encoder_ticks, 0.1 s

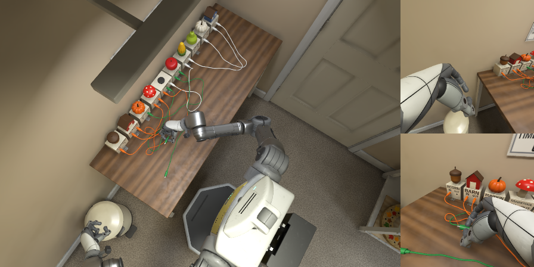R joints 10 39 -29 125 35 -62 54, 540 -156 61, -5 52 -85, 100 10 0, 0, tips 18 40 122, 20 60 122, 7 49 68, -11 47 60. L joints 0 69 -1 132 69 -55 53, 519 337 202, 0 -54 -84, -100 0 0, 5, tips 17 -36 122, 18 -66 124, 7 -47 80, -11 -44 72. Torso joints 767. Base. Camera 245 128 1513, 11 -27 -96, -84 -54 6
2164,2492,1721,3473,2447,1345,2660,0,18,40,122,20,60,122,7,49,68,-11,47,60,2046,2829,2036,3551,2831,1418,2647,5,17,-36,122,18,-66,124,7,-47,80,-11,-44,72,767,0,0,2048

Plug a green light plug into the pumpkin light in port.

2148,2432,1728,3467,2318,1301,2746,0,21,62,111,23,41,111,7,49,67,-11,47,60,2046,2829,2036,3551,2831,1418,2647,4,18,-36,122,19,-66,124,7,-47,80,-11,-44,71,767,0,0,2048
